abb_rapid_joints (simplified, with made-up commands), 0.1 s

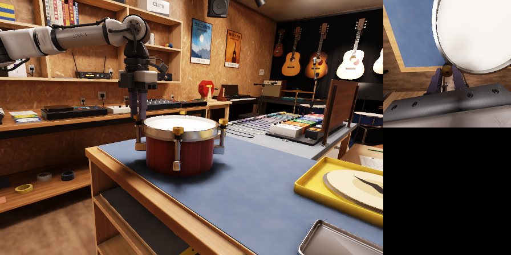R joints -64 99 78 105 -102 -99 127, 707 85 152, 0 -1 -100, 17 -99 1, 24. Torso joints 586. Base. Camera 394 -431 263, 70 67 -24, 70 -71 5
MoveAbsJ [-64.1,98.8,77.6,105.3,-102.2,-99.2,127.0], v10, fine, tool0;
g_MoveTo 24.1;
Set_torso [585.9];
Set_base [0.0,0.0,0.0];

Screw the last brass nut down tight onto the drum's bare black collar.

MoveAbsJ [-64.3,98.4,77.8,105.7,-101.9,-99.0,127.4], v20, fine, tool0;
g_MoveTo 35.1;
Set_base [-0.1,0.0,0.0];
